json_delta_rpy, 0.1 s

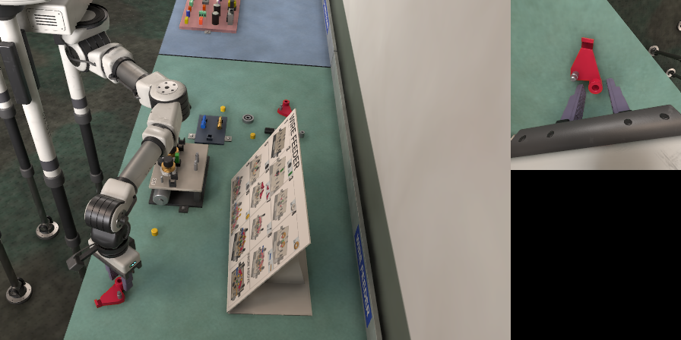R 443 -598 26, 1 -1 -100, -83 56 -1, 36. Base. Camera 712 -1241 1016, 1 72 -69, 100 4 7

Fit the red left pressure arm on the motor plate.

{"arm": {"grip": 0.13}}
